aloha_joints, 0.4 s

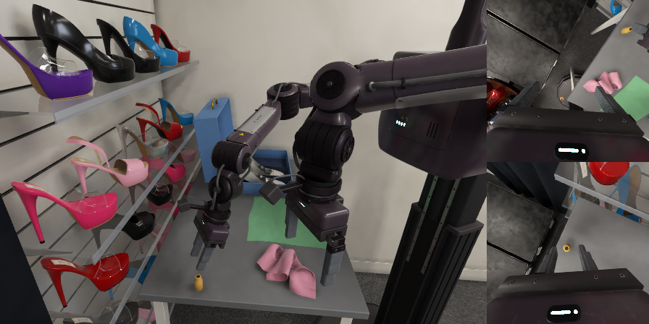R joints 80 12 -102 52 -54 -13 125, 678 -86 100, 38 4 -93, 8 -100 -1, 42. L joints 118 28 -121 92 -72 23 151, 523 148 278, 0 0 -100, 0 -100 0, 110. Torso joints 809. Base. Camera 770 464 629, -32 -85 -42, -94 35 2
[2.058, 0.489, -2.111, 1.613, -1.255, 0.409, 2.643, 1.00, 1.388, 0.212, -1.780, 0.915, -0.947, -0.222, 2.177, 0.38, 0.809, 0.000, 0.000, 0.000]

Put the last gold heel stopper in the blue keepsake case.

[2.058, 0.490, -2.112, 1.613, -1.255, 0.409, 2.642, 1.00, 1.387, 0.209, -1.780, 0.915, -0.947, -0.222, 2.177, 0.38, 0.809, 0.001, 0.001, 0.002]
